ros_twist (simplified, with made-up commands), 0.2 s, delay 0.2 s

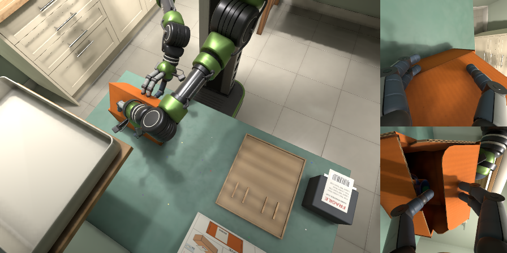R 507 -25 150, 98 -4 -19, 19 0 98, 47, tips 0 -28 145, 12 36 146, -12 36 146. L 622 -50 126, 6 -51 -86, -33 -82 46, 90, tips 0 54 145, 12 -52 147, -12 -53 147. Base. Camera 765 316 753, -33 -23 -91, -48 88 -5

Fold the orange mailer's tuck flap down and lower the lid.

right_twist: {linear: {x: -0.021, y: 0.004, z: -0.015}, angular: {x: 0.04, y: 0.77, z: 0.03}}
right_gripper: {position: 0.029}
right_thumb: {thumb_x: 0.000, thumb_y: 0.007, thumb_z: -0.003}
right_index: {index_x: 0.000, index_y: -0.011, index_z: 0.002}
right_middle: {middle_x: 0.000, middle_y: -0.008, middle_z: 0.001}
left_twist: {linear: {x: -0.004, y: 0.001, z: 0.000}, angular: {x: 0.03, y: -0.03, z: -0.06}}
left_gripper: {position: 0.088}
left_thumb: {thumb_x: 0.000, thumb_y: 0.000, thumb_z: 0.000}
left_index: {index_x: 0.000, index_y: 0.000, index_z: 0.000}
left_middle: {middle_x: 0.000, middle_y: 0.000, middle_z: 0.000}
cmd_vel: {linear: {x: 0.000, y: 0.000}, angular: {z: 0.00}}
